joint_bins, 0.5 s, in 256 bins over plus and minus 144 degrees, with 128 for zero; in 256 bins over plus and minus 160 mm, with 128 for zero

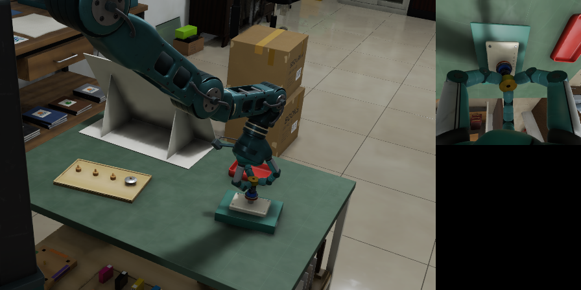R joints -9 43 38 0 -109 0, 564 78 102, 21 3 -98, 97 15 21, 23, tips 0 -21 135, 17 10 135, -16 10 135. Torso joints 831. Base. Camera -297 -812 871, 56 68 -47, 80 -60 7

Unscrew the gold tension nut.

126 124 135 107 138 74 14 128 128 128 128 128 128 128 128 128 128 128 128 128
